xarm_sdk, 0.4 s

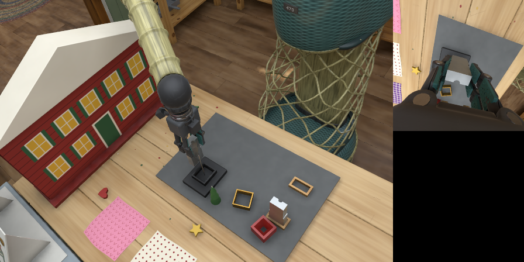R 781 80 166, 0 0 -100, -99 -12 0, 43. Base. Camera 1080 629 992, -32 -54 -78, -72 67 -17
arm.set_servo_cartesian([780.5, 80.0, 166.2, 179.8, 0.3, -83.1])
arm.set_gripper_position(323)
base.move(0.0, 0.0, 0.0)

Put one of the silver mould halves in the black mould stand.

arm.set_servo_cartesian([790.3, 91.3, 152.0, 180.5, 0.3, -83.5])
arm.set_gripper_position(246)
